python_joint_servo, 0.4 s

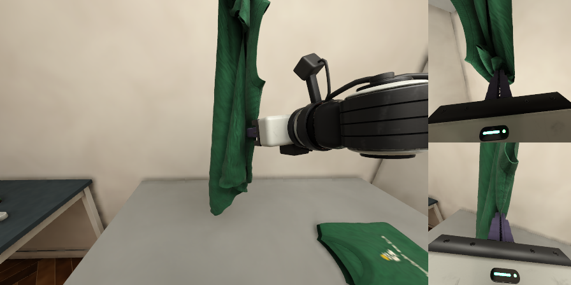R joints -28 139 58 127 57 -52 89, 540 -106 1298, 92 23 -31, 25 -97 4, 3. L joints 144 10 -86 50 -79 56 -157, 577 -42 1625, 82 -53 -19, 54 84 0, 3. Torso joints 396. Base. Head 0 20. Camera 164 0 1406, 94 0 -34, 0 -100 0
right.servo_j([-0.494, 2.422, 1.005, 2.221, 0.992, -0.913, 1.558])
right.gripper.move(0.003)
left.servo_j([2.507, 0.170, -1.503, 0.871, -1.382, 0.972, -2.745])
left.gripper.move(0.003)
torso.move(0.396)
base.move(0.000, 0.000, 0.000)
head.move(0.000, 0.349)

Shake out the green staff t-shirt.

right.servo_j([-0.355, 2.262, 0.894, 2.099, 1.299, -0.723, 0.852])
right.gripper.move(0.000)
left.servo_j([2.534, 0.278, -1.501, 0.907, -1.354, 1.112, -2.784])
left.gripper.move(0.000)
head.move(0.000, 0.351)
